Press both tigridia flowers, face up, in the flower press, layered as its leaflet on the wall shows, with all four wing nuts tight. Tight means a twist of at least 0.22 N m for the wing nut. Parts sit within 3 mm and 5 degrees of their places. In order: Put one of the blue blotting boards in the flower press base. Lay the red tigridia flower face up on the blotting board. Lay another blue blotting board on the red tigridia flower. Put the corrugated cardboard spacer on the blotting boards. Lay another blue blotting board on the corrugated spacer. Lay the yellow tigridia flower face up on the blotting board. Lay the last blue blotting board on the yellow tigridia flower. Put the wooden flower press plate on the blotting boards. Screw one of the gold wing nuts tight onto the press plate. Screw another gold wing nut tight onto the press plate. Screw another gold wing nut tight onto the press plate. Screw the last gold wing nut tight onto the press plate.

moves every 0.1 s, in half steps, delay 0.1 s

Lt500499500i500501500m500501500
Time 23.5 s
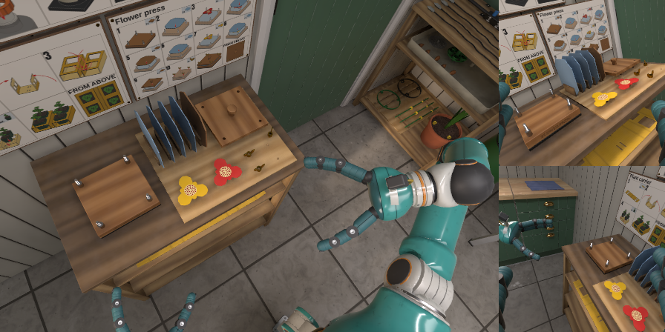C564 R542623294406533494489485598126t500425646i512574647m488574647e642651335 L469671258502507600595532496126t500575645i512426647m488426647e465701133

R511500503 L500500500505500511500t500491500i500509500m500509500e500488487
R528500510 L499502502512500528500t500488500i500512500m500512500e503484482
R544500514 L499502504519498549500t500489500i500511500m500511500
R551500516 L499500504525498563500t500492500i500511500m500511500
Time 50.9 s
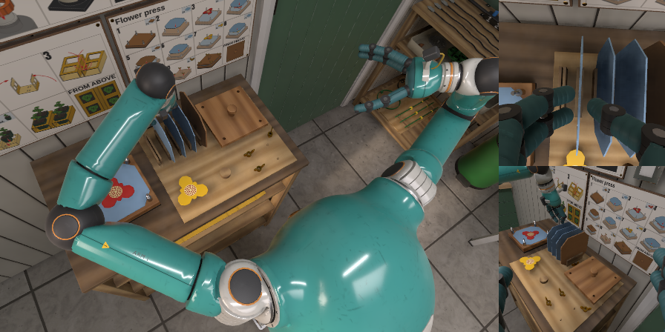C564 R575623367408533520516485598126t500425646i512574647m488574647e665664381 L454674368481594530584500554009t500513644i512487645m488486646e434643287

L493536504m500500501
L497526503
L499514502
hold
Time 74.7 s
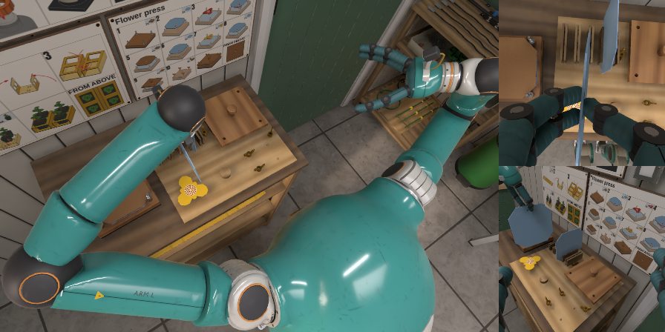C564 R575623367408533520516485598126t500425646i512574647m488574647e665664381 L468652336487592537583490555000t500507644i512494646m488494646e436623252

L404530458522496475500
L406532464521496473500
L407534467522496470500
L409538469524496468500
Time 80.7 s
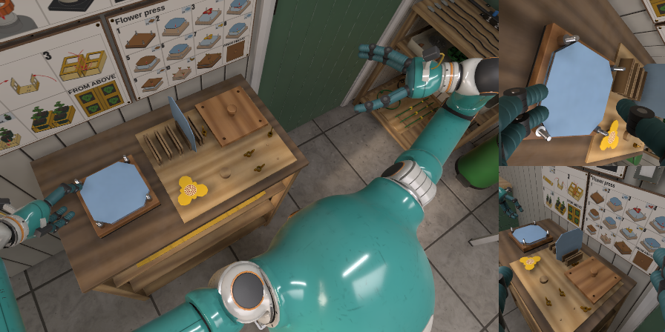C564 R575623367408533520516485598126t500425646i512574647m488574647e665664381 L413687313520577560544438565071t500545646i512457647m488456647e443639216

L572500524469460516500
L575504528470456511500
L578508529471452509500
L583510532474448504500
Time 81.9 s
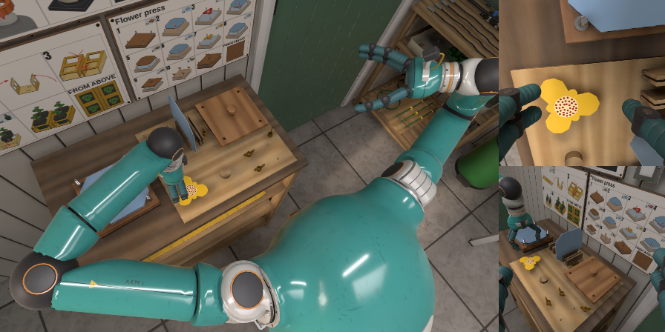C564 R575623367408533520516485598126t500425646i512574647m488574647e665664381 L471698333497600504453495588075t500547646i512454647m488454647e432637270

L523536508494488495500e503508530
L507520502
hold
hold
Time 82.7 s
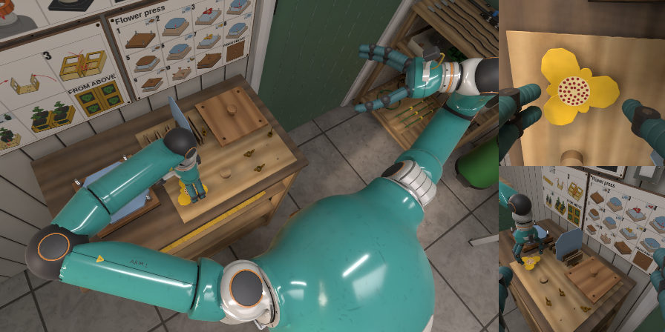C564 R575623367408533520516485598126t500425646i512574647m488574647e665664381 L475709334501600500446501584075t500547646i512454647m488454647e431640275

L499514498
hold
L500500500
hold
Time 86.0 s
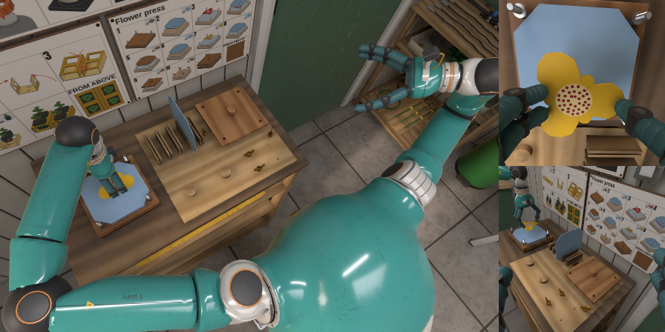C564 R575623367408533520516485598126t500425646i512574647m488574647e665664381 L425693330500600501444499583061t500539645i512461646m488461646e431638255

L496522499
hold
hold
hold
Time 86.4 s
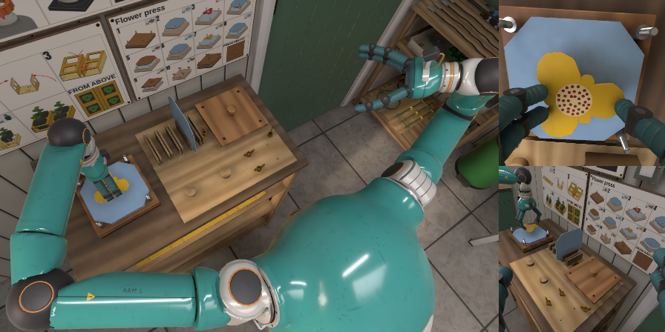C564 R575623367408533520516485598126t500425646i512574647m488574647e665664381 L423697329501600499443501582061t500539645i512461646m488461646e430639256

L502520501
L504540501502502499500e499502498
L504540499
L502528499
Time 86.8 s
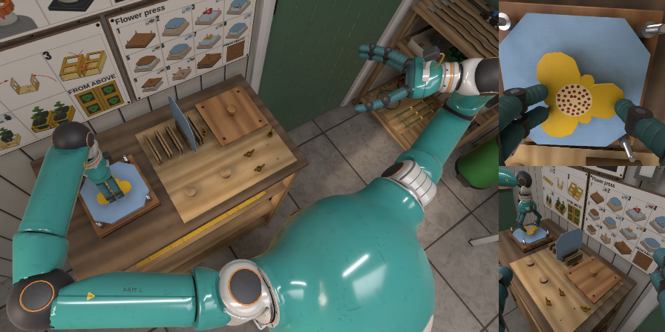C564 R575623367408533520516485598126t500425646i512574647m488574647e665664381 L424702329501600500444501583061t500539645i512461646m488461646e430640256

L500516500
L500504500
hold
hold
hold
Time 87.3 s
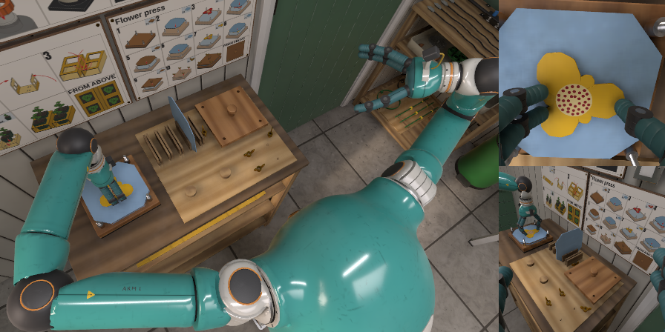C564 R575623367408533520516485598126t500425646i512574647m488574647e665664381 L424705329501600500444501583061t500539645i512461646m488461646e430640256

Lt500499500i500500501m500501500
Lt500503500i500497500m500497500
Lt500506500i500494500m500495500
hold
hold
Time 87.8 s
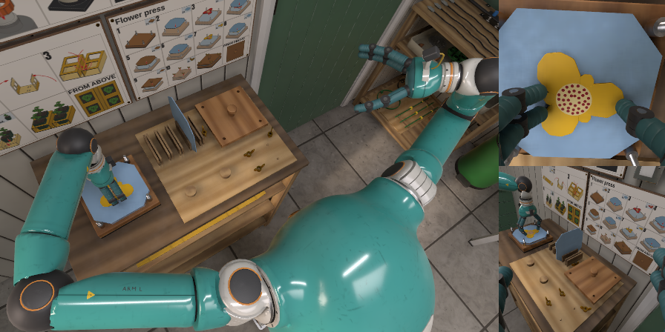C564 R575623367408533520516485598126t500425646i512574647m488574647e665664381 L424705329501600500444501583068t500543645i512458646m488458647e430640256

hold
Lm500499500
L500498500
L500482500
L500466500
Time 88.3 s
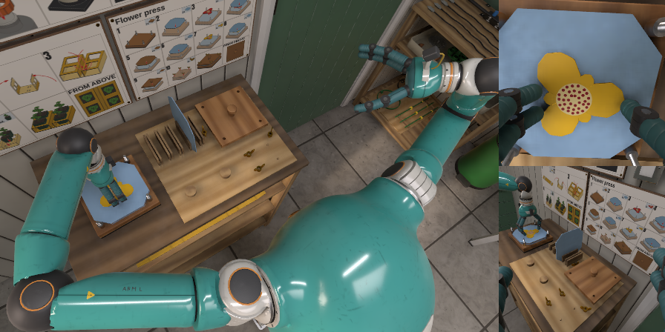C564 R575623367408533520516485598126t500425646i512574647m488574647e665664381 L424703329501600500444501583072t500545645i512456646m488456646e430640255

L500464500
L500470500
L500482500
hold
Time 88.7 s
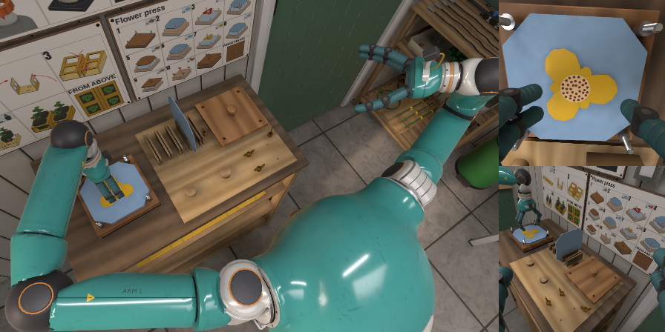C564 R575623367408533520516485598126t500425646i512574647m488574647e665664381 L424697329501600500444500583072t500545645i512456646m488456646e431638255

hold
hold
L506482507502508501500t500491500i500509500m500509500
L515462514507518504500t500488500i500512500m500512500
L534448529514532512500t500488500i500512500m500512500
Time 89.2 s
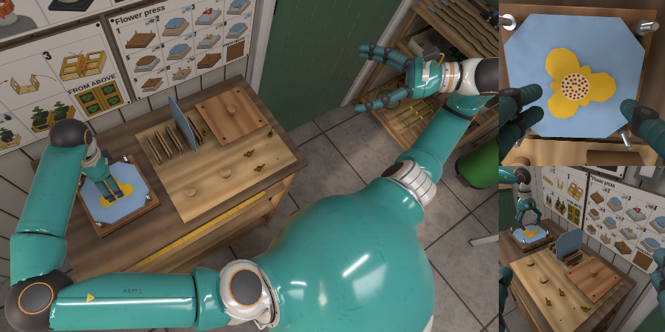C564 R575623367408533520516485598126t500425646i512574647m488574647e665664381 L425694330500600502447499585064t500541646i512459646m488460647e431638255

L551444545521544521500t500488500i500512500m500512500
L563446556523556529500t500488500i500512500m500512500
L567452561522564533500t500488500i500512500m500512500e505480517
L570456565516568533500t500488500i500512500m500512500
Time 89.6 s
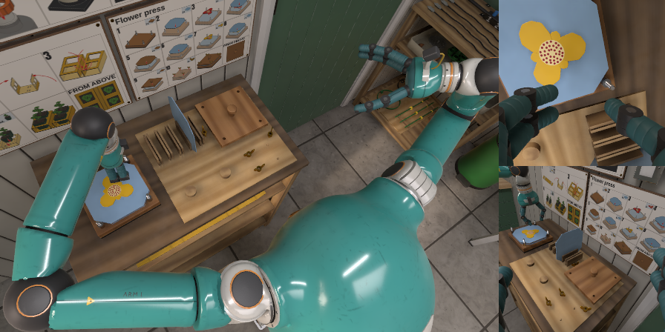C564 R575623367408533520516485598126t500425646i512574647m488574647e665664381 L436683341487597519484478596034t500526646i512474646m488474647e432634258

L572458566508570533500t500498500i500501500m500501500
L573462570500572534500t500495498i500503499m500504499
L573464570493570531500t500499500i500502500m500502500
L574468574485566525500t500496499m500504499
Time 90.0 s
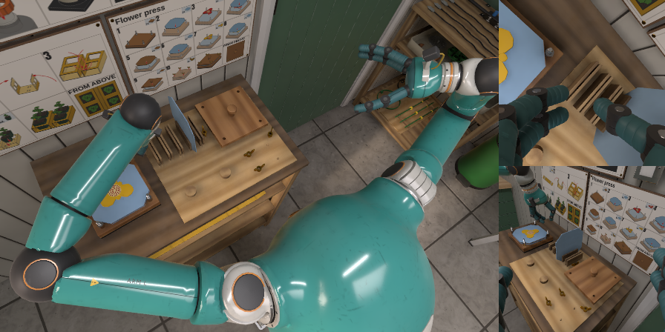C564 R575623367408533520516485598126t500425646i512574647m488574647e665664381 L452674357477592533542478588021t500518645i512480646m488481646e434630273

L573472576481564520500t500496499i500503499m500503499e537478604
L566488572482554516500t500498500i500502500m500503500e540482590
L556502561487542512500t500500501i500501500m500500501e537490574
L535518540492528509500t500499500i500502500m500501500
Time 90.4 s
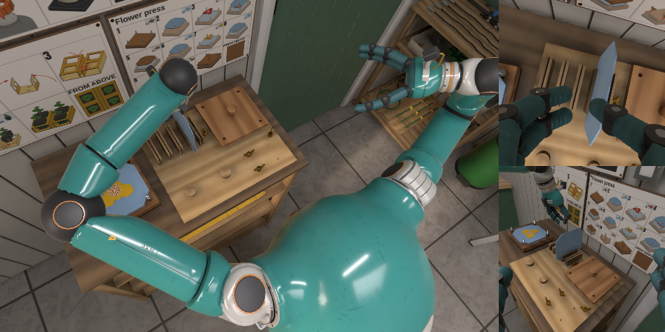C564 R575623367408533520516485598126t500425646i512574647m488574647e665664381 L467669373479593531578497563014t500515644i512483646m488484646e442627294

L513526521497516505500t500501500i500499500m500499500
L502518508t500497499i500502499m500503499
Lt500500501i500501501m500501501
L500500500t500499500i500501500m500501500
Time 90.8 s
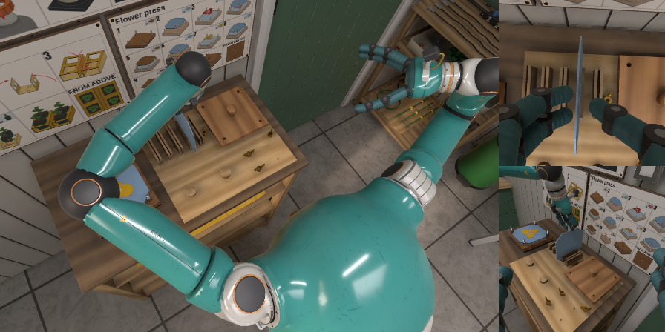C564 R575623367408533520516485598126t500425646i512574647m488574647e665664381 L470673377479593530584501554012t500515644i512484646m488485646e443628297

Lt500498500i500502500m500502500
L498502501t500501500i500501500m500500501
L490516503501500496500m500500501
L482532503500500494500m500499500
L485534505501500496500
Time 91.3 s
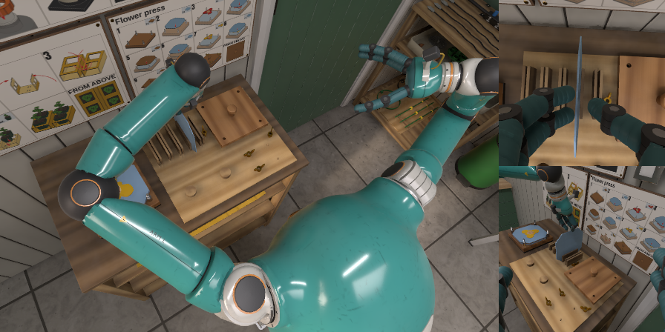C564 R575623367408533520516485598126t500425646i512574647m488574647e665664381 L469675377481593531584499554012t500515645i512486646m488486647e442631296

L493528504
L501516502
hold
L500500500
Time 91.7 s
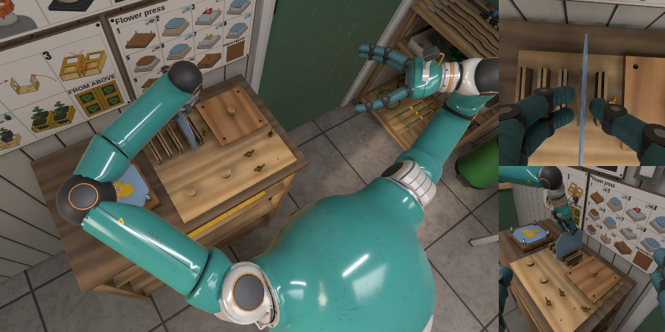C564 R575623367408533520516485598126t500425646i512574647m488574647e665664381 L467680378482593531584498554013t500516645i512486646m488485646e441632296

hold
Lt500497500i500503500m500504500
Lt500496500i500504500m500505500
Li500504500
Lt500496500i500504500m500505500
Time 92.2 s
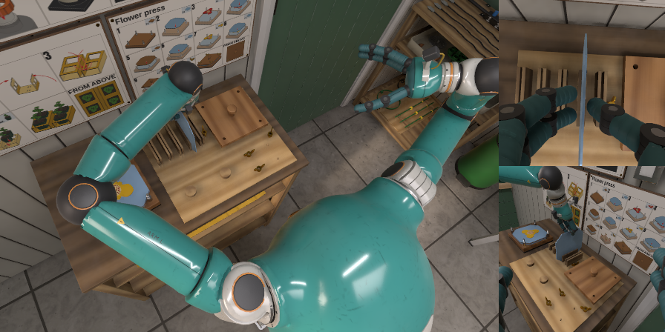C564 R575623367408533520516485598126t500425646i512574647m488574647e665664381 L467680378482593531584498554006t500512645i512489646m488489647e441632296

Lt500496500i500504500m500505500
Lt500496500i500504500m500505500
L500496500t500501500i500505500m500504500
L500478500t500496498i500502499m500503498
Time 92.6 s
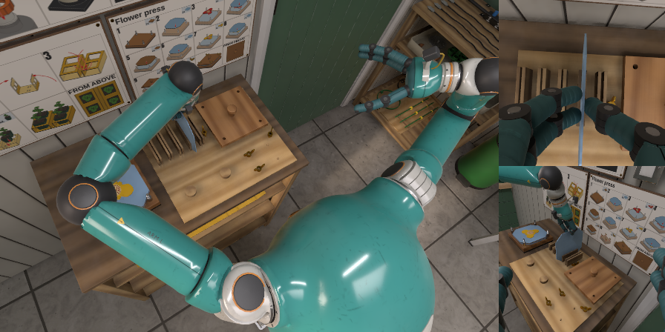C564 R575623367408533520516485598126t500425646i512574647m488574647e665664381 L467680378482593531584498554000t500510646i512493647m488493647e441632296

L500456500t500486494i500508496m500510495
L503436497t500477487i500514492m500516491
L507428489t500477486i500516491m500518490
L521438466t500477487i500517491m500519490
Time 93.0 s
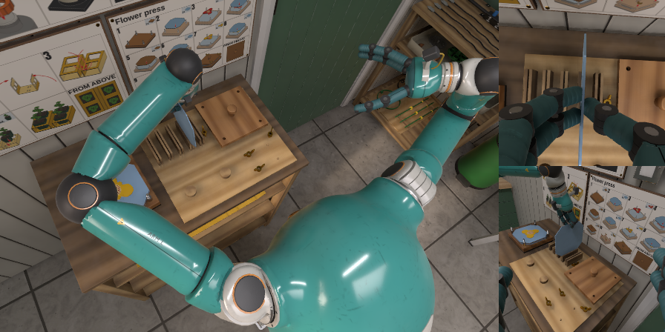C564 R575623367408533520516485598126t500425646i512574647m488574647e665664381 L468667377482593531584498554000t500507644i512494646m488494646e443627295

L537452441t500478487e499468469
L551460420e497468461
L558460409e498468459
L551460412
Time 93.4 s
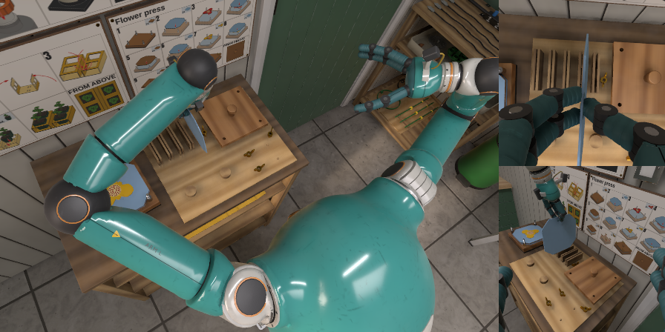C564 R575623367408533520516485598126t500425646i512574647m488574647e665664381 L478658361482593532584498554000t500507644i512494646m488494646e443621287

L535460416499500498500
L500470425502500493500
L463484432507498489500
L432500439514498483500
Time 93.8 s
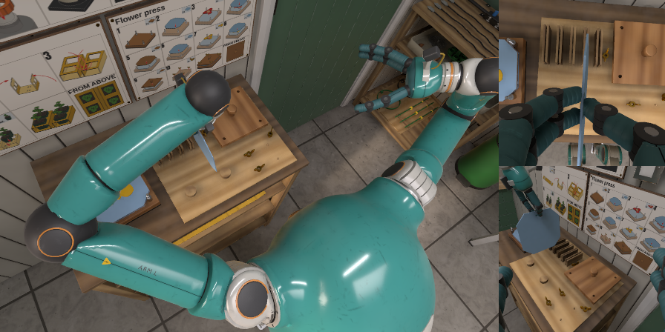C564 R575623367408533520516485598126t500425646i512574647m488574647e665664381 L479651344485593535584493554000t500507644i512494646m488494646e439620273

L413512447516498478500
L406520453518498476500
L408524459522496475500
L410528464522496475500
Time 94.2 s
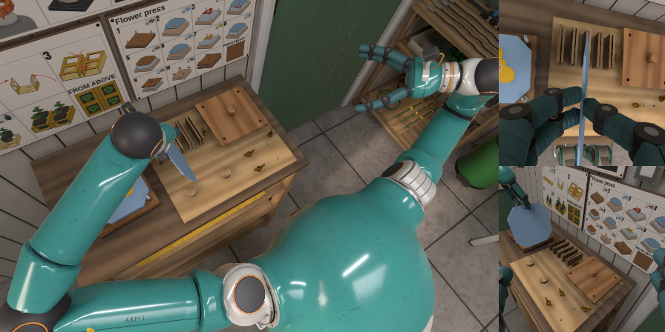C564 R575623367408533520516485598126t500425646i512574647m488574647e665664381 L460655334501588548579470553000t500507644i512494646m488494646e435631241

L411530466521498473500
L411532468522500470500e536524404
L411534468522498470500e532522426
L413534468520498471500
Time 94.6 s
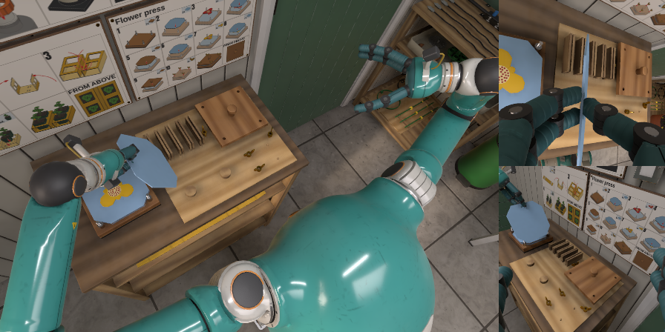C564 R575623367408533520516485598126t500425646i512574647m488574647e665664381 L441662327519576562569445547000t500507644i512494646m488494646e442637219

L414538470520500471500
L414544472520502469500
L417546473518502470500
L422554476517502472500
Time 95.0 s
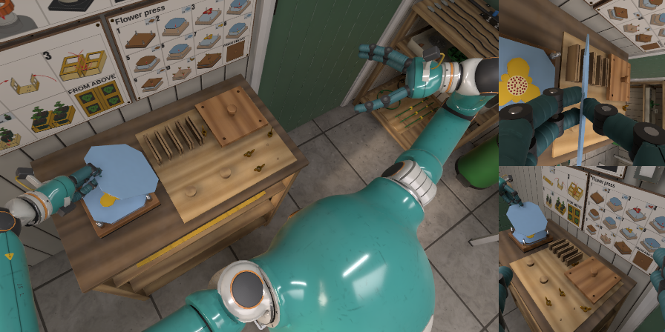C564 R575623367408533520516485598126t500425646i512574647m488574647e665664381 L423670320536559573553423536000t500507644i512494646m488494646e443639216

L424560477515504473500
L438568483511504476500
L458570492511504480500
L480558498509502487500
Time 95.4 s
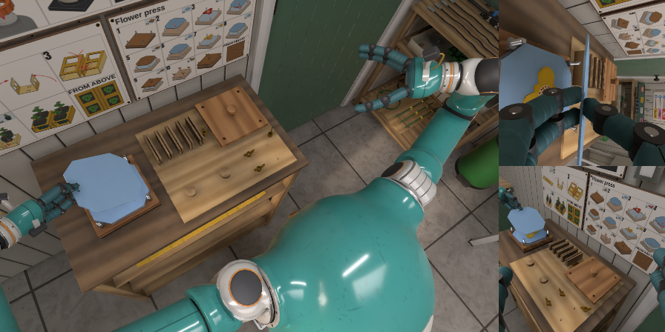C564 R575623367408533520516485598126t500425646i512574647m488574647e665664381 L409684317547543577538411526000t500507644i512494646m488494646e437640226

L496540501504500493500
L502520499
hold
L500500500500500500500
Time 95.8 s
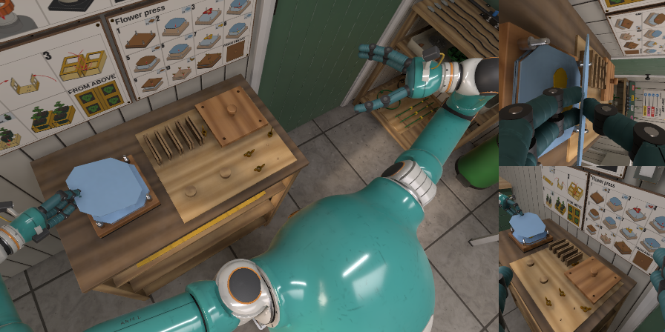C564 R575623367408533520516485598126t500425646i512574647m488574647e665664381 L409690317549540578535409525000t500507644i512494646m488494646e436641229

hold
L501502502t500479488m500519490
L505512503501500498500
L507522504504500493500
L508528506503500491500
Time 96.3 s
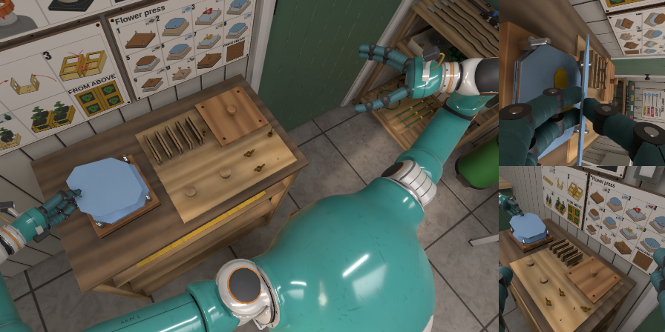C564 R575623367408533520516485598126t500425646i512574647m488574647e665664381 L409691317549538578533409524000t500507644i512494646m488494646e435641230

L508530506504498493500
L507522504503498495500
L504516501
L500510500
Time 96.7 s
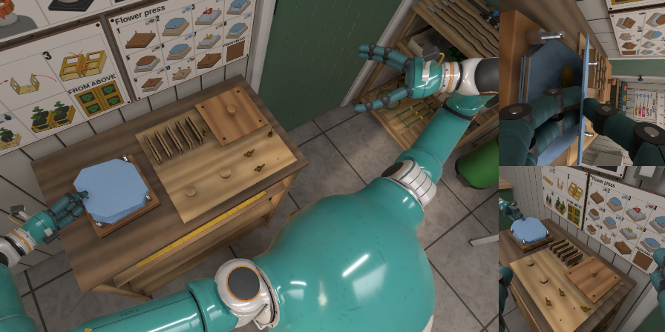C564 R575623367408533520516485598126t500425646i512574647m488574647e665664381 L411697318551534579528407522000t500507644i512494646m488494646e434643233

hold
L500500500
hold
Lt500484492i500513494m500515493
Lt500494498i500505498m500505498
Lt500501500i500499500m500499500
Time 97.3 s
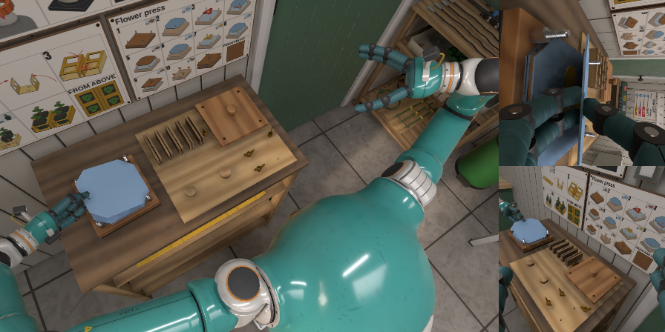C564 R575623367408533520516485598126t500425646i512574647m488574647e665664381 L411698318550534579528407522000t500507644i512494646m488494646e434643233

Lt500502500i500498500m500498500
Lt500503500i500497500m500497500
Lt500504500i500496500m500496500
Lt500505500i500495500m500494500
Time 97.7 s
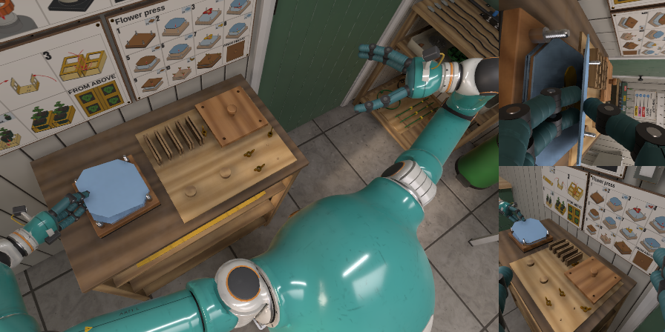C564 R575623367408533520516485598126t500425646i512574647m488574647e665664381 L411697318550534579528407522002t500511645i512491646m488491647e434643233

hold
Li500497500
hold
hold
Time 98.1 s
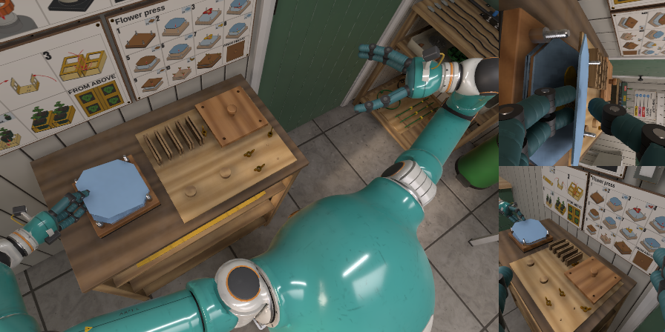C564 R575623367408533520516485598126t500425646i512574647m488574647e665664381 L411697318550534579528407522011t500515645i512486646m488486647e434643233

L498502499496500507500
L495504497490500516500
L495508497488500516500
L494512495490500516500
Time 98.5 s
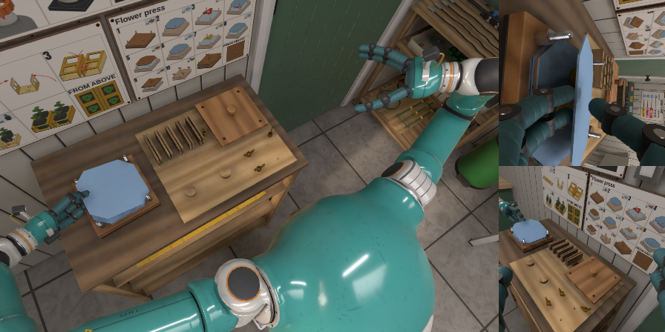C564 R575623367408533520516485598126t500425646i512574647m488574647e665664381 L410698318548542577535410527012t500515645i512486646m488486647e435642231

L489514493491500513500
L484512488494500508500
L476506484495500506500
L471496481
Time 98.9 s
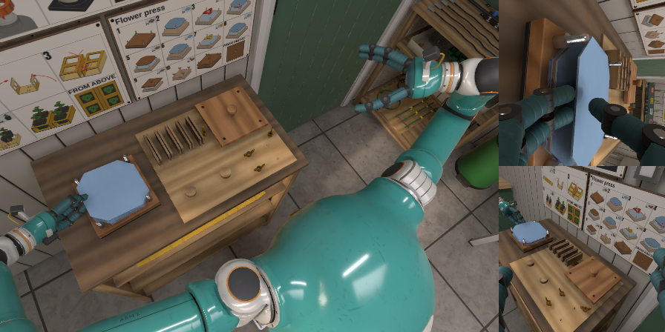C564 R575623367408533520516485598126t500425646i512574647m488574647e665664381 L407701315544550575542415532012t500515645i512486646m488486647e435642231

L471472481494500508500
L475452485491500513500t500501501
L481444487492500515500
L493448496493502512500
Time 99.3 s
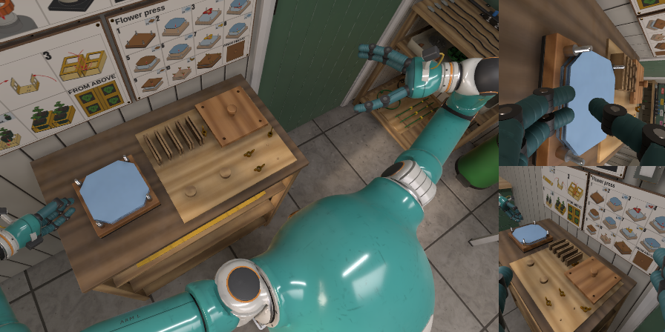C564 R575623367408533520516485598126t500425646i512574647m488574647e665664381 L401694312540556572548420536012t500516645i512486646m488486647e437640228

L520458517495502512500
L549468539497504511500
L574476557500506515500e509500481
L587482568499508517500e505504488
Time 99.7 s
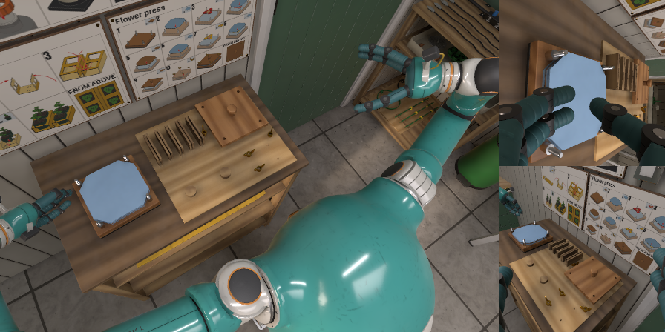C564 R575623367408533520516485598126t500425646i512574647m488574647e665664381 L408686317536562569557426537013t500516646i512486646m488486647e439639224

L595488572498508520500
L595494572498510521500
L595496572497512524500
L594496570497512524500
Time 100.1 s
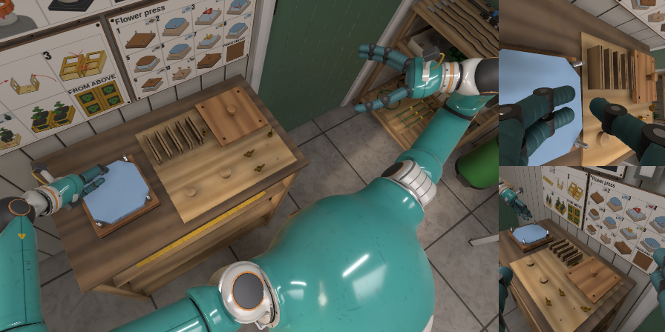C564 R575623367408533520516485598126t500425646i512574647m488574647e665664381 L428684333530569565570437534013t500516646i512486646m488486647e438638227

L594498570497512524500
L595500572495512525500
L595500572494514523500
L592500570494514523500e486478598
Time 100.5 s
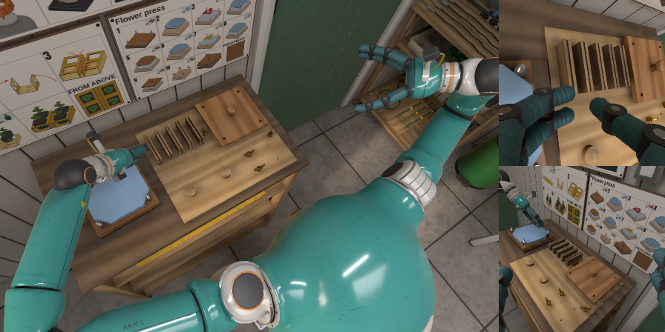C564 R575623367408533520516485598126t500425646i512574647m488574647e665664381 L449684348522577560584454529013t500516646i512486646m488486647e433636242

L592504570493514525500e493470609
L594504570493514525500e503470620
L592506570492514521500e515470625
L592508570492514521500e529470631
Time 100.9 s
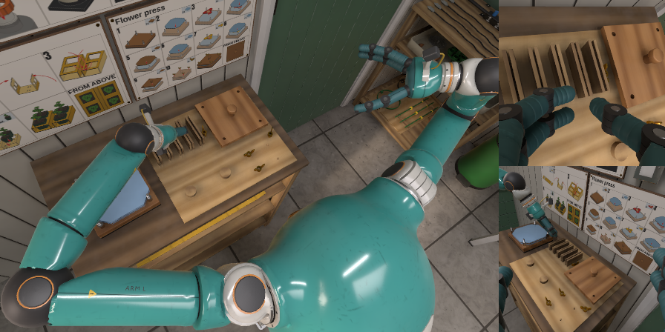C564 R575623367408533520516485598126t500425646i512574647m488574647e665664381 L469685364514584553594472521013t500516646i512486646m488486647e434629268

L592510570492514521500e539476628
L593512572493514519500e553478626
L591516573493514517500
L588520572493512517500
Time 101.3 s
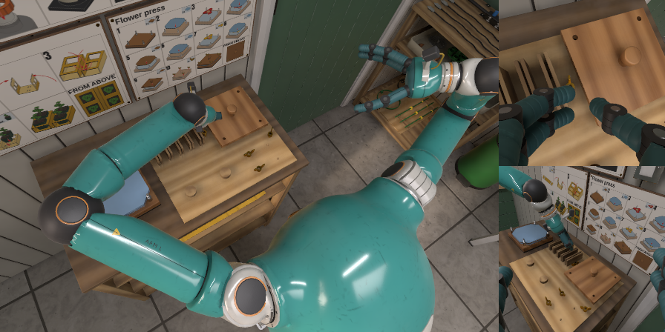C564 R575623367408533520516485598126t500425646i512574647m488574647e665664381 L489688380506588546599487511013t500516646i512486646m488486647e445624297

L579526568494512514500
L565532562495510510500
L540534544498506507500e548510555
L520530525499504504500e528508531
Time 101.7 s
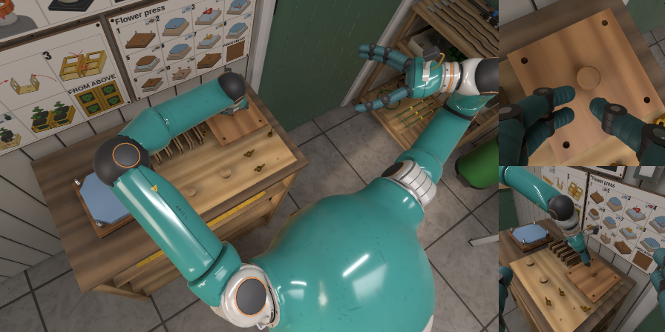C564 R575623367408533520516485598126t500425646i512574647m488574647e665664381 L505694394501591541600498504013t500516646i512486646m488486647e459627315

L507516510
hold
hold
hold
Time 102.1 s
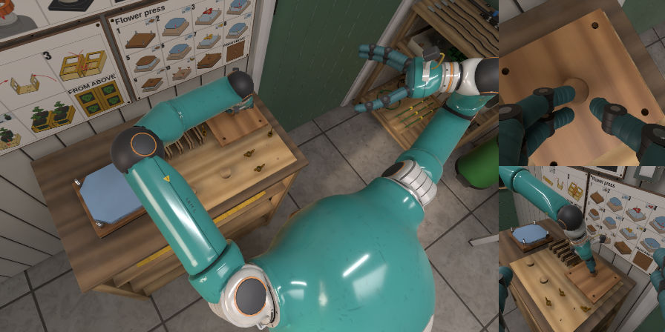C564 R575623367408533520516485598126t500425646i512574647m488574647e665664381 L506697397500591541600499503013t500516646i512486646m488486647e460627317

Lt500508500i500491501m500491500
Lt500514500i500485501m500485500
Li500487500
Lm500492500
hold
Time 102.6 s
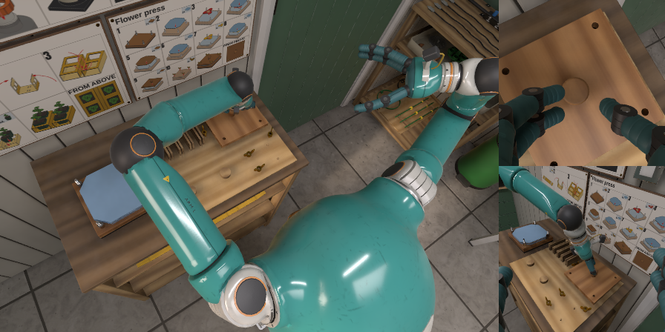C564 R575623367408533520516485598126t500425646i512574647m488574647e665664381 L506697397500591541600499502038t500528646i512473647m488473647e460627317

hold
L497506503500498500500
L492518509499496502500
L491528511
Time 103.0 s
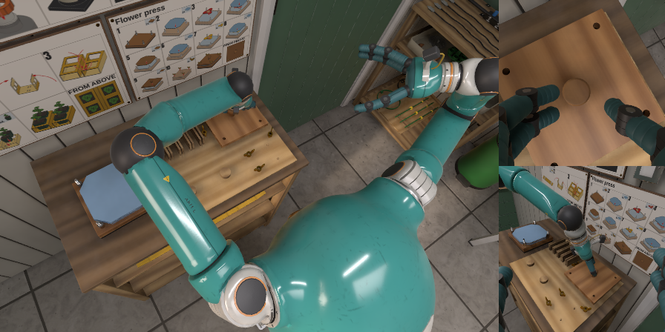C564 R575623367408533520516485598126t500425646i512574647m488574647e665664381 L506699397499591541600500504041t500530646i512471646m488471647e461628318

L493532512
L497528511
L498520509
L500512506501500502500
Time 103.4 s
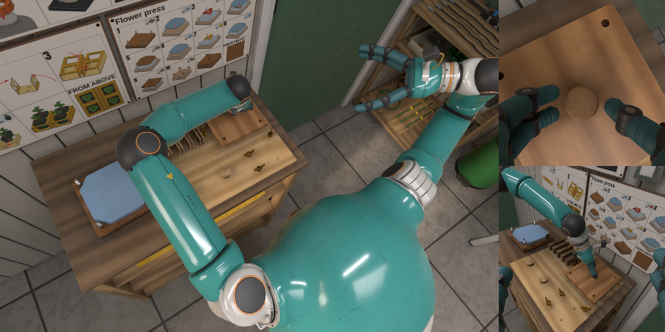C564 R575623367408533520516485598126t500425646i512574647m488574647e665664381 L505705400498591540600500504041t500530646i512471646m488471647e461632320

hold
hold
hold
Lt500494500i500505500m500505500
hold
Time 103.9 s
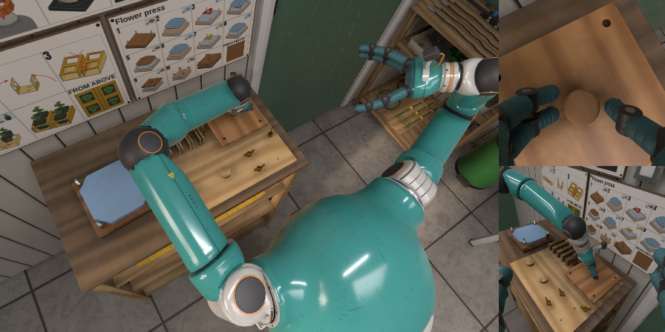C564 R575623367408533520516485598126t500425646i512574647m488574647e665664381 L505706400498591541600501504039t500529646i512472646m488472647e462632320

Lt500494500i500505500m500505500
Lt500494500i500505500m500505500
Lt500494500i500505500m500505500
Lt500499499i500505500m500505500
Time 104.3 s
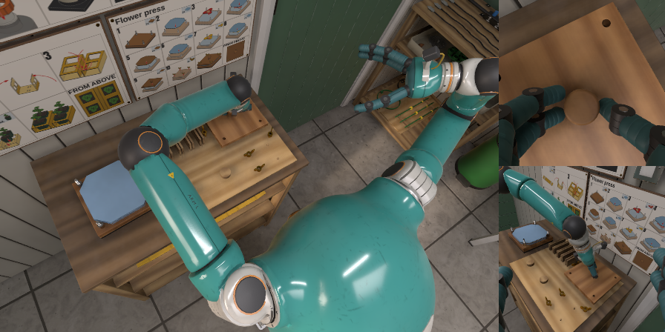C564 R575623367408533520516485598126t500425646i512574647m488574647e665664381 L505706400498591541600501504027t500522646i512479646m488478647e462632320

Li500505500m500502500
Lt500494498i500502499m500503499
Lt500483495i500508497m500510497
Lt500474490i500515494m500516494
Lm500517494
